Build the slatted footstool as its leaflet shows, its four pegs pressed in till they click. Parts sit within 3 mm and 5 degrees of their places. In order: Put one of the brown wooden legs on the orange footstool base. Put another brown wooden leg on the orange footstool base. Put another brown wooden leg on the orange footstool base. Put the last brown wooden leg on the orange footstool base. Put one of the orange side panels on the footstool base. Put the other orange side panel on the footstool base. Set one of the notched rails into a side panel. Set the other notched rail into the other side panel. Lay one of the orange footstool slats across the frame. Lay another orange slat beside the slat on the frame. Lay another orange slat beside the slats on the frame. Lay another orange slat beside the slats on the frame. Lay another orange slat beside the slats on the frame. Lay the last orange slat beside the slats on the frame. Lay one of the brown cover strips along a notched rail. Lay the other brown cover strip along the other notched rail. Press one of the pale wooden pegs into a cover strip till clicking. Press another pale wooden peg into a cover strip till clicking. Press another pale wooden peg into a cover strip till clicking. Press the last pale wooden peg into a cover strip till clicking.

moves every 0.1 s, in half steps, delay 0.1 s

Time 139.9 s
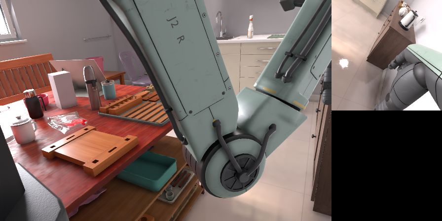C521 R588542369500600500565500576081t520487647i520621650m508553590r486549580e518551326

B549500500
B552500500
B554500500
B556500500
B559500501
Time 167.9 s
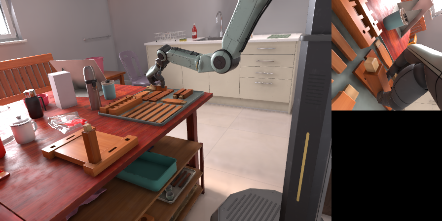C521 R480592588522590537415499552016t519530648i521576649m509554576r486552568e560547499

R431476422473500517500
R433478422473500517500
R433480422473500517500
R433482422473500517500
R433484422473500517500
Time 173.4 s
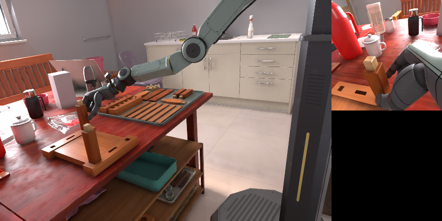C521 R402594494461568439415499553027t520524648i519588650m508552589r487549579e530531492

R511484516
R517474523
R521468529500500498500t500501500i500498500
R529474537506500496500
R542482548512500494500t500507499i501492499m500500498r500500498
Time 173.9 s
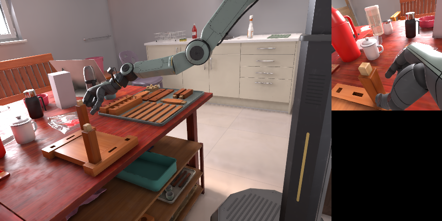C521 R405589499461569439415499553026t520525648i519588650m508552589r486549580e534534493

R558494558518500489500t500501500i500499500m499500500r500499500
R568504566523500485500t500505499i501494499m500500499r500500499
R573508569525500481500t499498501i499502501m500500501r500500501
R573508571527498481500i499502500m500500501
R573510569527498483500
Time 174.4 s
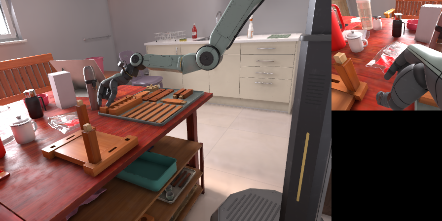C521 R422588516469583453416499554019t520529648i520583650m508552588r486548579e545541494

R575510569527500481500t500499500
R573510569527500481500
R573510569527498481500
R573510569527498481500
R573512569527500481500
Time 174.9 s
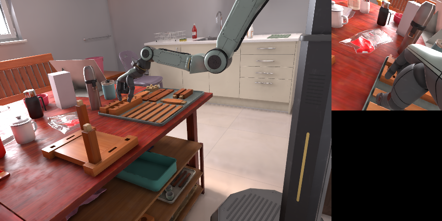C521 R443591537484596477415499553023t519527649i520585650m508552589r486549579e554545495

R573512569527500481500
R573512569527498481500
R573512569527498481500
R573514569529500481500
R571514569529500483500
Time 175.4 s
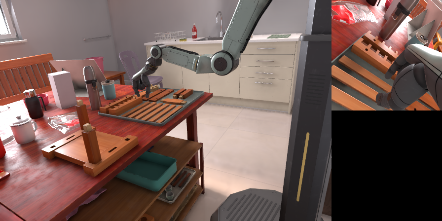C521 R464594557501600502415500553023t519526649i520585650m508552589r486549579e561548495

R571514567527498481500
R573514567527500481500
R573512569529500483500
R573514569527500481500
R573514569527500481500
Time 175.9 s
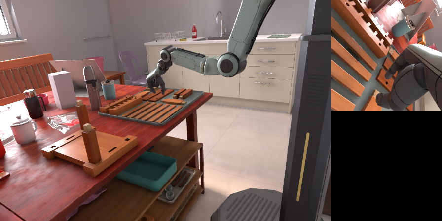C521 R485598578517594529415499553023t519526649i520585650m508552589r486549579e568550494

R573514569529500483500
R573516569529500483500
R571516569527500481500
R568514566525498483500
R552512550522498487500
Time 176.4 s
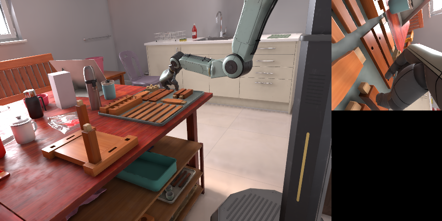C521 R506601599532580551415500553023t519526649i520585650m508552589r486549579e574552494

R535510533516500491500
R517504515508500496500
R504502504
hold
hold
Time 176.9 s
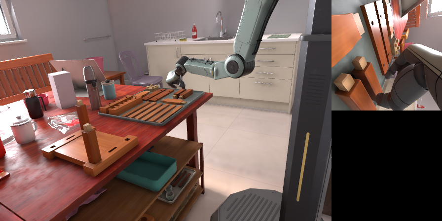C521 R515602607537571560415500552023t519526649i520585650m508552589r486549579e576552494

R494510502
R490518504500498500500
R492518504
R496514502
R496510502500500500500
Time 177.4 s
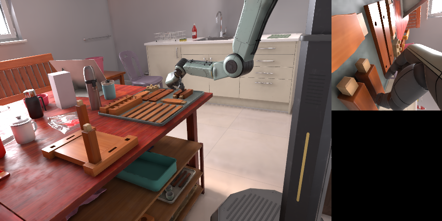C521 R514606608537571560414500552023t519526649i520585650m508552589r486549579e575552495

R494510502
R492510504
R492512504t502501500
R494512504
R498510502i500499500
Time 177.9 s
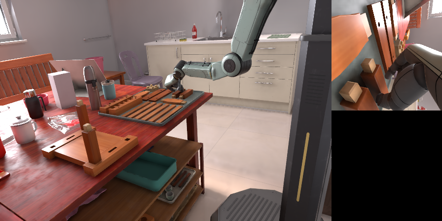C521 R512608609537571560415500552024t519526649i520585650m508552589r486549579e573551497

R502504498i500496500
R506500496
Ri500496500
Ri501496500
Ri501496500
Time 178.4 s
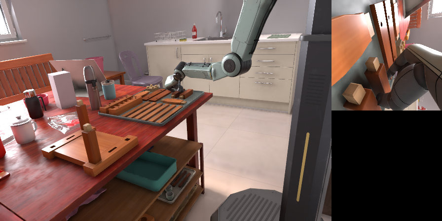C521 R512610609537571560414500552022t519526649i520582650m508552589r486549579e573551496

Ri500496500
Ri500496500
Rt500505499i500497499
Rt500512498i501491497m500500497r500500497
Rt501518497i502486496m500500496r500500496
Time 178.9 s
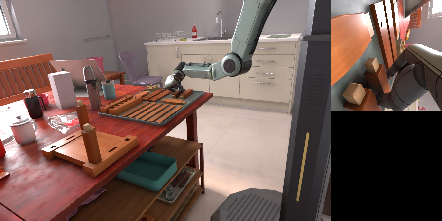C521 R512610609537571560414500552018t520527648i521577650m508552589r486549579e573551496

Rt501517496i502484495
Rm500500496r500500497
Rt502516496i503483495m500500496r500500497
Rm500500496r500500497
Rm500500496r500501497
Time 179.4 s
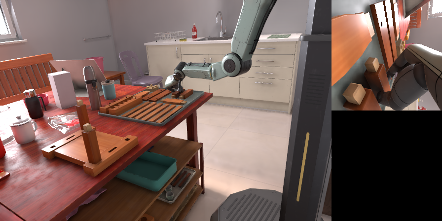C521 R512610609537571560414500552015t520530648i521576649m508553583r487549574e573551496

Ri502484495m500500496r500501497
R502494500
R502486500t501517496m500501497r500501497
R500474500
R498462498
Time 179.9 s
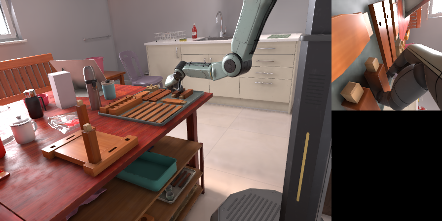C521 R513608609536571561414500552015t520530648i521576649m508553578r486550570e574551496

R489456484496500502500m500501499r500501499
R472460459490500510500
R460466437485500517500
R451470424483500519500
R449472420481498519500
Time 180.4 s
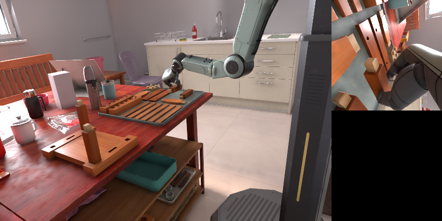C521 R507598600531577555414497552016t519530648i521576649m508554576r486551568e575552492

R449474418479498519500
R451476418479500519500
R451476418479500519500
R451478416477498519500
R453480414477498519500
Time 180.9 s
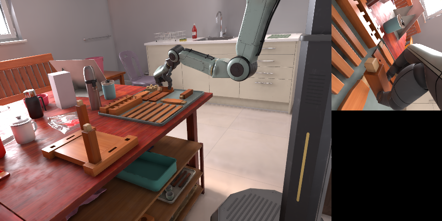C521 R492591577515590540415492552016t519530648i521576649m508554576r486551568e576553487

R455480414477500519500
R457480414477500519500
R459484411475498517500
R461486409475498517500
R463488409475498517500
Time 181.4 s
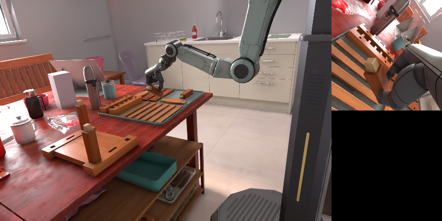C521 R480586551499598519416488552016t519530648i521576649m508554576r486551568e578554482

R463490409475498517500
R465492409475498515500
R467494409473498515500
R469496407473498515500
R471496407473498515500
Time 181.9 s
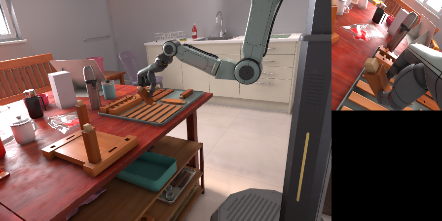C521 R468584522482598493417489554016t519530648i521576649m508554576r486551568e581555478

R473498407473498515500
R474500405472498513500
R476502405472498513500
R478504405472498513500
R480506405472498511500
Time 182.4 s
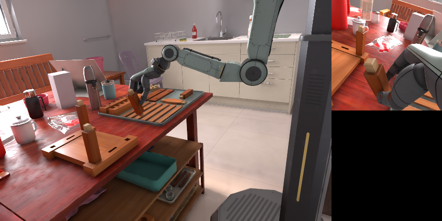C521 R461583497472591471417492555016t519530648i521576649m508554576r486551568e584555475

R480508405470496511500
R482508405470496511500
R484510405470498511500
R487508418476498509500
R492506442482498507500t503517496
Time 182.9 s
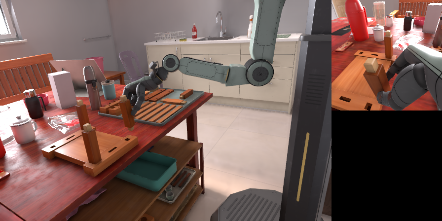C521 R456585469464577447416498554016t519530648i521576649m508554576r486551568e588556473

R495502468488498504500
R498502490
hold
hold
R500498500
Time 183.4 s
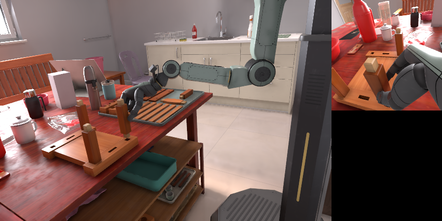C521 R454585460463571440415500553016t519530648i521576649m508554576r486551568e588556473

R500500500
R500506502498500502500
R502510502496500502500
R502512502496500500500
R500510502
R500508502
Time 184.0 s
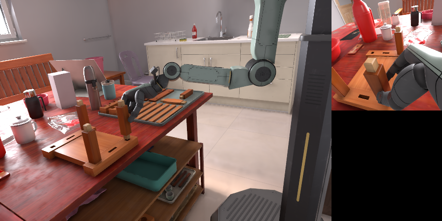C521 R455587460462569438415501553016t519530648i521576649m508554576r486551568e589556473

R500510500
R502512500
R502518500
R500518500
R500516500
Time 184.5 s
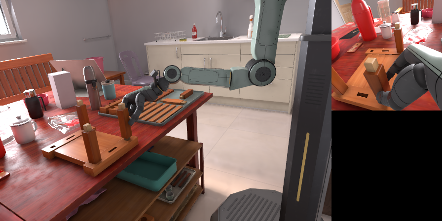C521 R455591460462569438415501553016t520530648i521576649m508554576r486551568e589556473

R500512500
R500506500
hold
hold
Rt501509498i501492498
Rt501500500i500499500
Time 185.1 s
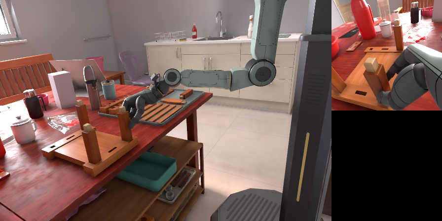C521 R455593460462569438415501553017t520529648i521576650m508554576r486551568e589556473

Rt500499500i500501500
hold
Rt500499500i500501500
Ri500501500
Rt500495500i499505500m500500501r500500501
Rt500494500i499509500m500501504r500498505
Rt500496500m500498509r500499506
Rt500499500m500498509r500499507
Rt500502500i500502500m500498508r500499506
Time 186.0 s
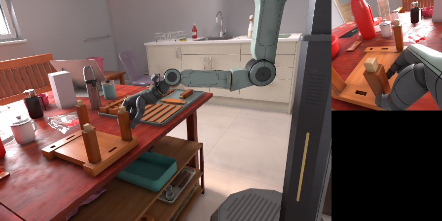C521 R455594460462569438415501553028t520523648i520586650m508554581r486550572e589556473

Rr500499505
Rm500500503r500499503
hold
Rr500500501
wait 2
R504492508
R509484516
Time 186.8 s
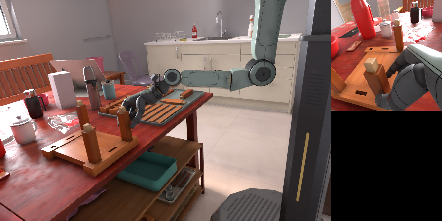C521 R455593460462569438415501553026t520525648i520588650m508552589r486549580e589556473

R515474523
R521470529t500501500i500499500
R526470541506500496500t500502500i500498500
R528474555512500492500t500507499i500493499m500500498r500500498
R535480571520500487500t500501500i500498500m500500501r500499500
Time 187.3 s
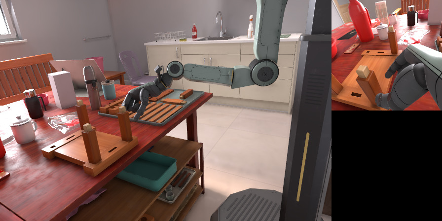C521 R459587468463571440416501553025t520526648i520587650m508552589r486549580e592556473

R541488585527500483500t500505499i500495499m499500500r500500499
R543492590531500481500t500498501i500502501m500500501r500500501
R543492590531500479500
R543494590531498479500
R543496590531498479500
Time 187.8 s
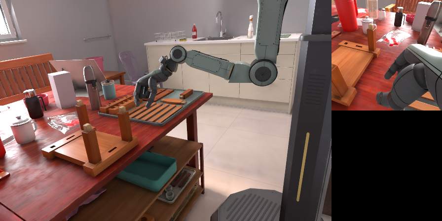C521 R472584494476589462416501554022t520527649i520585650m508552589r486548579e591556473

R545498590531500479500
R545500590533500479500
R543502588533500479500
R543504588531500479500
R543506590531500479500
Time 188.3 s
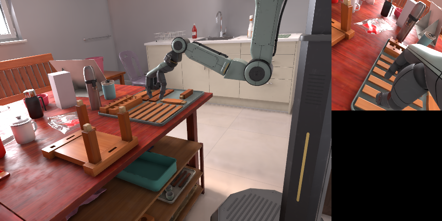C521 R484584518492599487416500554023t520527649i520586650m508552589r486548579e588556475

R543510590533500479500
R543512590533500481500
R543514588531500481500
R543518588531500479500
R543520590533500479500
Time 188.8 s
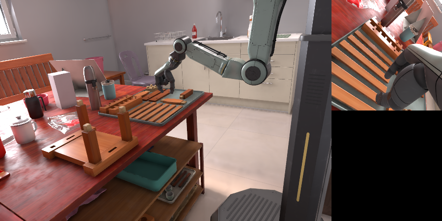C521 R497587544510598516416500554023t520527649i520586650m508552589r486548579e587556477

R541522589533500481500
R541524589533500481500
R543526588533500479500
R543528588531498481500
R543530588531498481500
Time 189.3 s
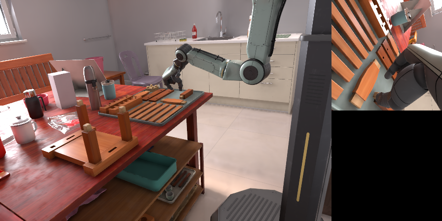C521 R510593570528586543416500554023t520527649i520586650m508552589r486548579e586555478

R543532586531500481500
R541534587531500481500
R539532583531498481500
R530524563523498485500
R520516541516498491500
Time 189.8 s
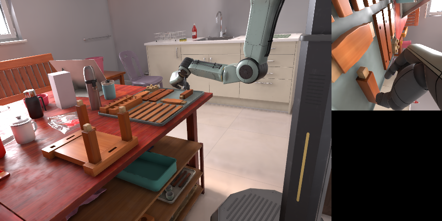C521 R522600595542564564416500554023t520527649i520586650m508552589r486548579e584555482

R509508520510498496500
R502502506
hold
hold
R502516500
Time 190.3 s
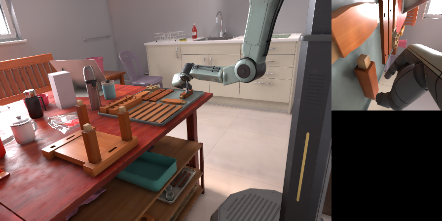C521 R525602601544557569416500554023t520527649i520586650m508552589r486548579e583555484

R502530500500498500500
R502530500
R500522500
R500516498
R500512498
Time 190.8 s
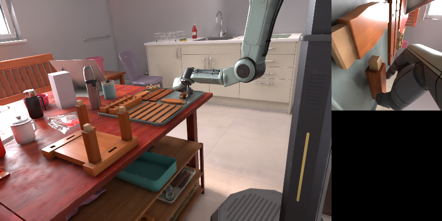C521 R525609601543557570415500553023t520527649i520586650m508552589r486548579e583555484

R500506500
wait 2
Rt500503500i500497500
Rt500506500i500493500
Rt500506500
Rt500505500i501493500
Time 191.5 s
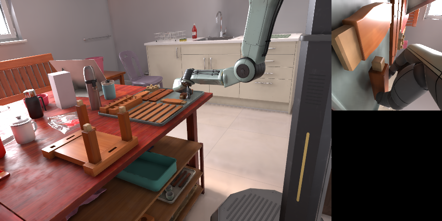C521 R525610601543557570415500553017t520531649i520581651m508552589r486548579e583555484

Rt500503499i501495499
Rt500509497i501489497m500500498r500500498
Rt501516495i502484495m500500496r500500496
Rt502519495i503483495
Ri503483495m500500496r500500496
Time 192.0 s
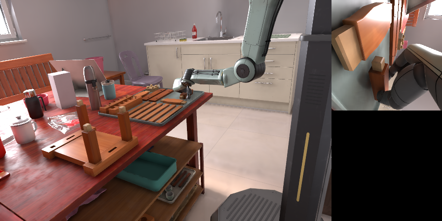C521 R525610601543557570415500553014t520532648i520578650m508552586r486549577e583555484

Rm500500496r500500497
Rm500500496r500500497
Rm500500496r500501497
hold
R500498500m500500496r500501497
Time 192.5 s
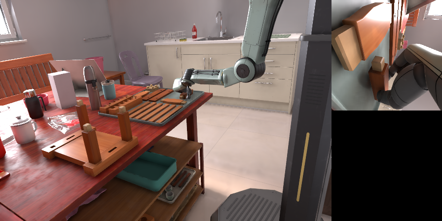C521 R525610601543557570415500553013t520533648i521578650m508552580r486549571e583555484

R500490500
R500478500m500501498r500501497
R498464498
R494456492498500502500m500502499r500502498
R477454471492500504500
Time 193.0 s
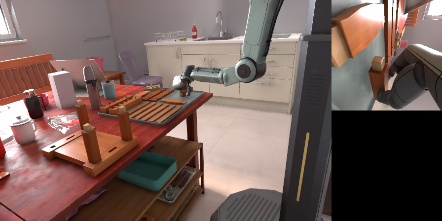C521 R525604600543558570415500553014t520533648i521578650m508553577r486551568e584555483

R460458443486500509500
R449462428484500511500
R445464420482502511500
R443462418480502511500
R443462420480500511500
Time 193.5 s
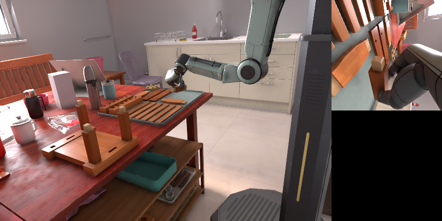C521 R513593582537570561415500553014t520533648i521578650m508554576r486552567e585555480

R441462420480500513500
R441464420480502513500
R443464418480502513500
R443464418480500511500
R443462420478500511500
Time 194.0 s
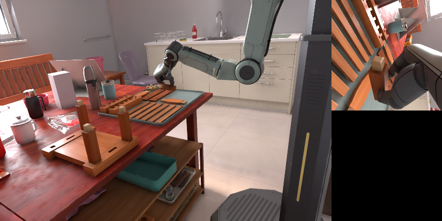C521 R497584559529583547415499553014t520533648i521578650m508554576r486552567e581555479

R443462422478500513500
R441464420480500513500
R441464418480502513500
R443464420480502513500
R443462420480500511500
